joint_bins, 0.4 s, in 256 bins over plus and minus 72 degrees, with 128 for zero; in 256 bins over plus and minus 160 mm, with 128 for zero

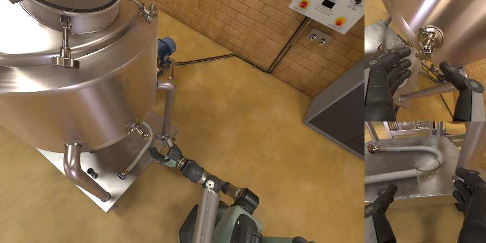R joints 7 19 -10 113 8 -42 105, 692 -269 103, 97 -4 -23, -4 -100 2, 102, tips 0 -61 145, 23 59 146, 0 59 146, -23 59 146. L joints 156 -1 -106 64 -68 0 -70, 641 -52 695, 96 -7 -26, 13 -72 68, 50, tips 0 35 145, 23 -33 147, 0 -33 147, -23 -33 147. Torso joints 84. Camera 427 227 1527, 20 -47 -86, -80 -58 14

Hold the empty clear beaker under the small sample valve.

138 125 128 107 124 138 129 157 128 141 129 128 119 129 128 119 129 128 119 129 128 128 128 128 128 128 128 101 128 128 128 128 128 128 128 128 128 128 128 128 128
